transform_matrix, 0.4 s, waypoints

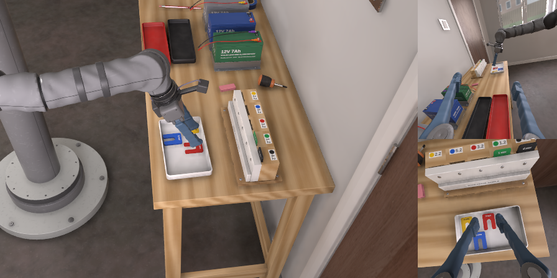R 720 -258 63, 40 16 -90, 37 -93 0, 42. L 472 180 217, 57 -81 -15, -78 -47 -42, 124. Camera 862 -1003 914, -9 65 -75, 98 20 6
right matrix: 0.841 0.368 0.397 0.720 0.332 -0.930 0.158 -0.258 0.428 -0.001 -0.904 0.063; gripper: 0.042
left matrix: -0.272 -0.779 0.565 0.472 -0.352 -0.466 -0.812 0.180 0.895 -0.420 -0.147 0.217; gripper: 0.124

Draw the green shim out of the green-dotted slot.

right matrix: 0.705 0.358 0.612 0.789 0.272 -0.934 0.233 -0.256 0.654 0.002 -0.756 0.140
left matrix: -0.273 -0.779 0.565 0.472 -0.352 -0.466 -0.812 0.180 0.895 -0.420 -0.147 0.217
